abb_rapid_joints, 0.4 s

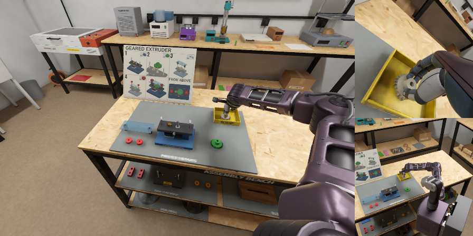R joints 104 71 -121 87 58 -56 73, 524 -474 36, 0 0 -100, 74 -67 0, 16, tips 13 23 104, 20 51 105, 5 52 105, -9 36 47, -18 35 43. Torso joints 604. Base. Head -24 42. Camera 127 -37 492, 68 -30 -67, -40 -92 0
MoveAbsJ [103.8,71.1,-120.8,86.6,58.5,-55.8,72.6], vmax, fine, tool0;
g_MoveTo 15.5;
Set_thumb [12.6,23.5,104.1];
Set_index [20.0,51.4,105.1];
Set_middle [5.0,51.9,105.3];
Set_ring [-8.9,36.1,46.8];
Set_little [-18.3,34.8,42.7];
Set_torso [604.0];
Set_base [0.0,0.0,0.0];
Set_head [-23.7,41.7];

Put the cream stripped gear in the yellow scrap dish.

MoveAbsJ [103.0,71.4,-119.5,86.6,58.3,-56.2,72.3], vmax, fine, tool0;
g_MoveTo 37.4;
Set_thumb [12.5,9.8,104.2];
Set_index [20.1,67.6,105.3];
Set_middle [5.4,68.3,105.3];
Set_ring [-8.9,35.1,50.8];
Set_little [-18.3,34.8,44.7];
Set_base [-0.1,0.0,0.0];
Set_head [-23.5,41.8];
